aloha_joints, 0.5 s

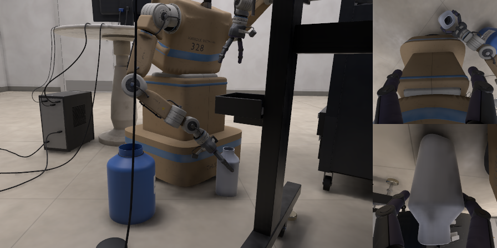R joints 17 24 -40 83 -15 -17 -82, 363 -111 135, 43 54 -73, -78 62 0, 97, tips 0 -59 148, 0 55 149. L joints 146 -11 -91 97 -72 42 -65, 295 -20 567, -22 0 -98, 0 -100 0, 126, tips 0 75 146, 0 -74 147. Torso joints 26. Camera 968 -1010 547, -67 71 -22, 73 69 2
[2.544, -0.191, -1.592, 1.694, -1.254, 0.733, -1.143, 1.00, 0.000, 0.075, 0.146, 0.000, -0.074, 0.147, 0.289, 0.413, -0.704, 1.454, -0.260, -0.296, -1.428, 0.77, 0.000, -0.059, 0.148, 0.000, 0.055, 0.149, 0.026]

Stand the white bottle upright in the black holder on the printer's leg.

[2.543, -0.192, -1.593, 1.694, -1.254, 0.733, -1.143, 1.00, 0.000, 0.075, 0.146, 0.000, -0.074, 0.147, 0.348, 0.339, -0.732, 1.269, -0.238, -0.213, -1.469, 0.91, 0.000, -0.066, 0.146, 0.000, 0.066, 0.147, 0.026]
